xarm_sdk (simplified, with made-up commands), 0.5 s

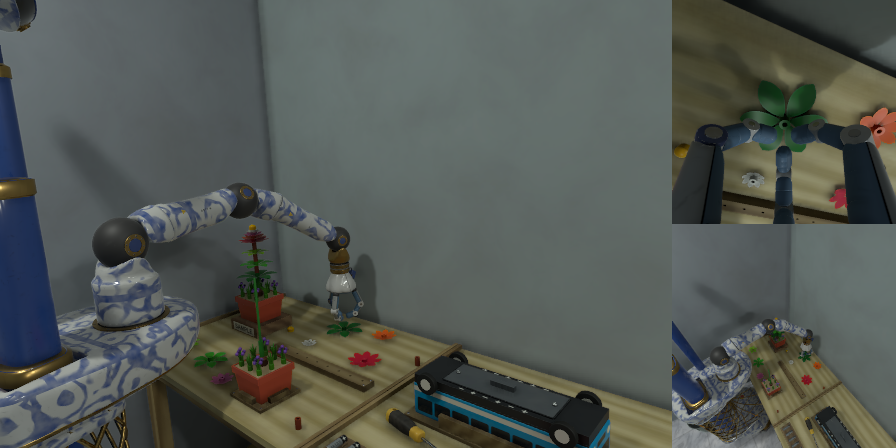R 642 -185 40, 0 0 -100, -39 -92 1, 18, tips 0 -17 133, 15 9 133, -14 8 133. Base. Camera -552 -942 599, 83 53 -18, 53 -85 -6
arm.set_servo_cartesian([642.5, -185.0, 40.2, 179.7, 0.1, -22.7])
arm.set_gripper_position(107)
arm.move_thumb(0.0, -17.2, 132.7)
arm.move_index(14.6, 9.0, 132.8)
arm.move_middle(-14.4, 8.1, 133.0)
base.move(0.0, 0.0, 0.0)

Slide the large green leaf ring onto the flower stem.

arm.set_servo_cartesian([643.1, -184.6, 29.6, 179.7, -0.1, -22.7])
arm.move_index(14.4, 9.0, 132.9)
arm.move_middle(-14.4, 8.0, 133.0)
base.move(0.2, 0.1, 0.0)
